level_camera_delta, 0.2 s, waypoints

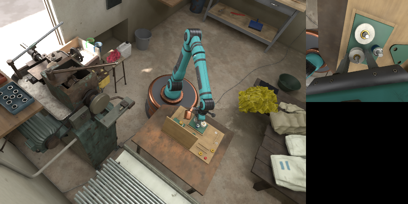R 511 1232 704, 0 100 0, -11 0 -99, 44. Base. Camera 2077, 10 82 56, 99 -13 0

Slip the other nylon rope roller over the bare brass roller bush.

R500500500500500500513 B500500500
